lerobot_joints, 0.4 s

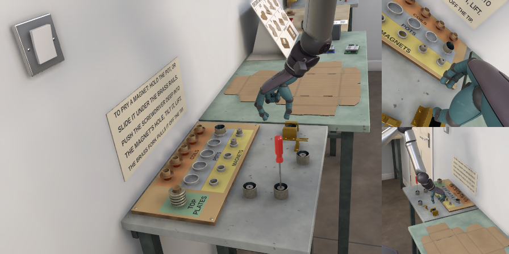R joints 8 59 -28 103 -67 -40 53, 530 -190 64, -2 0 -100, 100 9 -2, 44, tips 15 18 124, 24 76 125, 7 76 125, -10 40 66, -21 39 59. Torso joints 787. Base. Camera 242 772 554, 46 -77 -44, -88 -44 -15
{"j1.pos": 8.0, "j2.pos": 58.8, "j3.pos": -28.4, "j4.pos": 103.1, "j5.pos": -66.9, "j6.pos": -39.6, "j7.pos": 52.7, "grip.pos": 45, "thumb_x.pos": 14.6, "thumb_y.pos": 17.6, "thumb_z.pos": 124.4, "index_x.pos": 23.9, "index_y.pos": 76.4, "index_z.pos": 125.4, "middle_x.pos": 6.7, "middle_y.pos": 76.0, "middle_z.pos": 125.0, "ring_x.pos": -9.8, "ring_y.pos": 40.0, "ring_z.pos": 66.0, "little_x.pos": -21.2, "little_y.pos": 39.0, "little_z.pos": 59.2, "t1.pos": 787.1, "forward.pos": 0.0, "left.pos": 0.0, "turn_left.pos": 0.0}

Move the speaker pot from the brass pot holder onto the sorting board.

{"j1.pos": 13.0, "j2.pos": 60.2, "j3.pos": -29.7, "j4.pos": 105.3, "j5.pos": -65.7, "j6.pos": -45.3, "j7.pos": 46.4, "grip.pos": 45, "thumb_x.pos": 14.7, "thumb_y.pos": 17.6, "thumb_z.pos": 124.4, "index_x.pos": 23.8, "index_y.pos": 76.5, "index_z.pos": 125.3, "middle_x.pos": 6.6, "middle_y.pos": 76.0, "middle_z.pos": 125.0, "ring_x.pos": -9.9, "ring_y.pos": 40.7, "ring_z.pos": 65.5, "little_x.pos": -20.7, "little_y.pos": 38.8, "little_z.pos": 59.4, "t1.pos": 787.1, "forward.pos": 0.2, "left.pos": 0.0, "turn_left.pos": 0.0}
